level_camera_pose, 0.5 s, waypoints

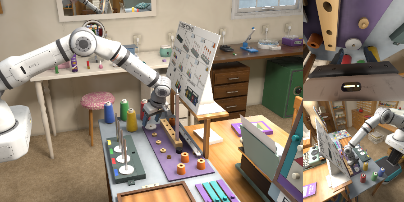R -24 624 1234, -26 90 35, -80 0 -60, 63. Camera 671, -1 39 92, 100 3 0
R494656559474590535420500440063

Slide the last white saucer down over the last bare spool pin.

R494660558474590535420500440063
